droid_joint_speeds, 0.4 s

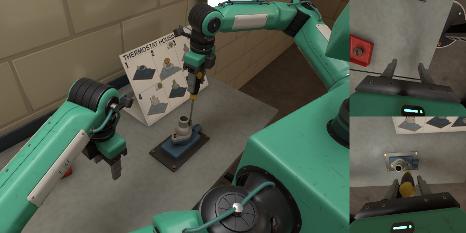R joints 105 23 -86 107 106 -95 -117, 487 -20 270, 0 0 -100, 38 -93 0, 52. L joints 90 78 -71 136 -77 102 -16, 376 338 221, 1 0 -100, -97 -25 -1, 60. Torso joints 597. Base. Camera -11 444 738, 58 -46 -67, -57 -82 6

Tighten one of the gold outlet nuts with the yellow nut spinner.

[0.03, 0.00, -0.04, 0.00, 0.01, 0.03, -0.01, 1.00, 0.00, 0.00, 0.00, 0.00, 0.00, 0.00, 0.00, 0.45, -0.001, 0.000, 0.000, 0.000]
